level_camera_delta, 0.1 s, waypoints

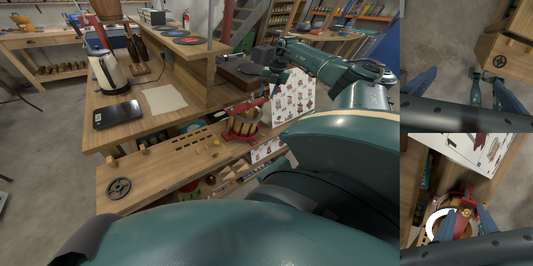R 332 349 598, 0 100 0, 91 0 -42, 42. L -533 150 98, 0 100 0, 82 0 58, 110. Base. Head -35 46. Camera 558, 0 72 69, 100 0 0

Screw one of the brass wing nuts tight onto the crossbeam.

R500500499500452500462 L500501500 B500500500 E503500
